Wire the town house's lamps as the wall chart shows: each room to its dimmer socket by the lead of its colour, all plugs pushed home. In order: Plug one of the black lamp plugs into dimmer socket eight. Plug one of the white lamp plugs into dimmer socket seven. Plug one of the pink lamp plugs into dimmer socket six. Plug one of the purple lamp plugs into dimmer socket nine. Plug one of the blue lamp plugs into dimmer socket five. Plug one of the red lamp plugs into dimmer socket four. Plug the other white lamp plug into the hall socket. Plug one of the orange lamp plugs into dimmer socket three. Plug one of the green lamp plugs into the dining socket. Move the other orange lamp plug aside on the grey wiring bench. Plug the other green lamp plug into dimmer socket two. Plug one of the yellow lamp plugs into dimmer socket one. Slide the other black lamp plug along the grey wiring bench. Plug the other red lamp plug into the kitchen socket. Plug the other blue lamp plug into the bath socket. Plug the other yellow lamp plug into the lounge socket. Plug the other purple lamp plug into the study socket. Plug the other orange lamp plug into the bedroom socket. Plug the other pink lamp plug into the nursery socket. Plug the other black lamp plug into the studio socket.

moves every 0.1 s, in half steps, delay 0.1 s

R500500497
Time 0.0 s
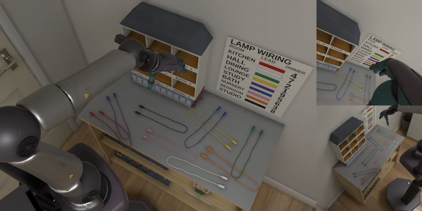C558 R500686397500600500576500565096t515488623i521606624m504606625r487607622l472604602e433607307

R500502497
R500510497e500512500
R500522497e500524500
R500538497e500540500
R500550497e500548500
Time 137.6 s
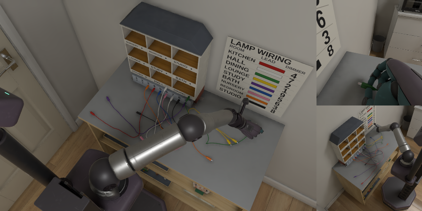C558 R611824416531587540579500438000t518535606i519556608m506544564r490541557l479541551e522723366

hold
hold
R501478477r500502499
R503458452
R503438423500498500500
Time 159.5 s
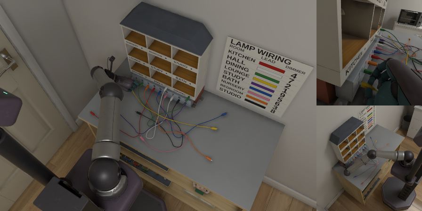C558 R455827492542585533583479449000t517536606i519556608m507545562r490543556l478541551e442743420

hold
hold
R500492500
R501488502
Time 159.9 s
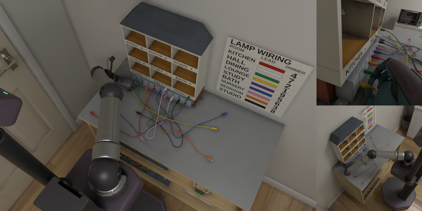C558 R456827492542585533583479449000t517536606i519556608m507545562r490543556l478541551e442744420

R502488504
R504490507
R506492511
R509492511
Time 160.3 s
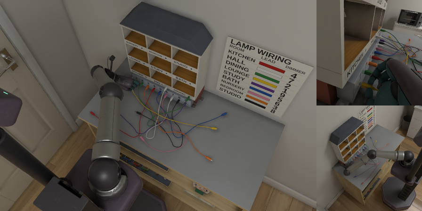C558 R456826493541585533583479449000t516536606i519556609m507545562r490543556l478541551e442743420

R509494513
R509494513
R508494510
R507494508
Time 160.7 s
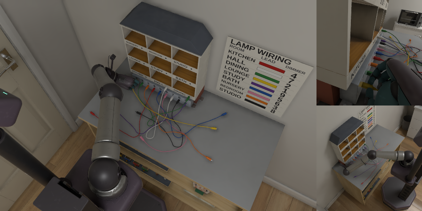C558 R456826494541585533583479449000t515536606i519557609m507545562r490543556l478541551e442745420

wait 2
Rt506519488
Rt504515492i503485490
R504496503t501505497i501494497
R502496499t500499500i500501500
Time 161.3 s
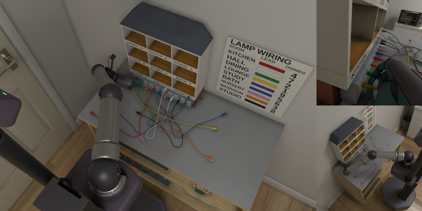C558 R456826494541585533583479449000t515536606i519557609m507545562r490543556l478541551e441745420

R501496497t500496500i500503500
R499494494t500495500i499505500
R494478485t501492502i499508499m500499505r500498503l500500503
R486460471t502496501i499505499m500499506r500498506l500499503
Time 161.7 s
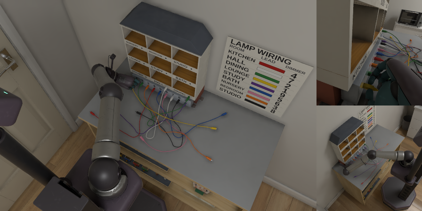C558 R457825495542585533583479449005t515533606i518560609m507545562r490543556l478541551e442744420

R475444450t502499500m500500506r500498506l501498506
R467442432501494502500m500500506r500500502
R473450419502478504500m500499505r500500502l500500503
R486462412503460505500m500499504r500500502l500500502
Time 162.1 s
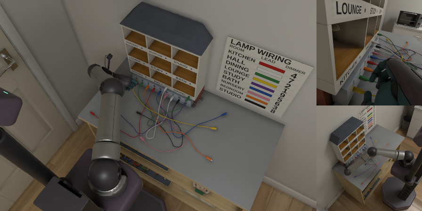C558 R453818488541585534584479450010t517529606i517565608m507545570r490541562l479539557e445733419

R500476409502446508500l500500502
R508482407500436509500r500500502
R515488407501432511500r500500502
R520490409500428512500
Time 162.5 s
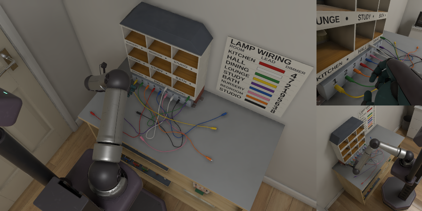C558 R451813475527585545595483474010t517529606i517565608m507543574r490541564l479539559e456713414

R528494409500428512500
R534494413497428511500
R539496414496428509500e584438429
R543498417494428510500
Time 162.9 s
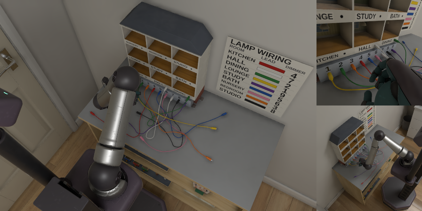C558 R454812461502586552598489515010t517529606i517565608m507543574r490541566l479539559e467698403

R546498418494428510500
R547498419494428510500
R544506427494428510500
R542520440495428507500
